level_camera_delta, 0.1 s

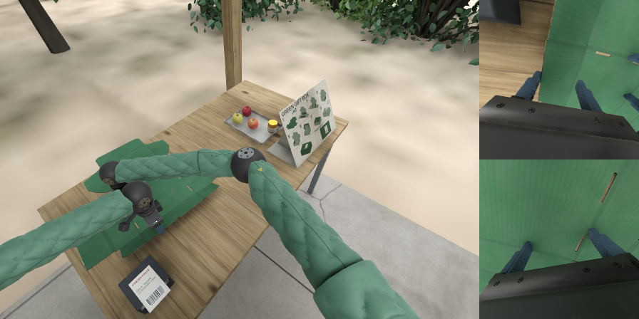R -469 828 497, 0 100 0, -27 0 -96, 110. L -325 777 372, -1 100 2, -69 -2 72, 68. Base. Camera 843, -1 74 67, 100 1 0

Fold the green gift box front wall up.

R502514500500501499501 L489492509502500502497 B500500500
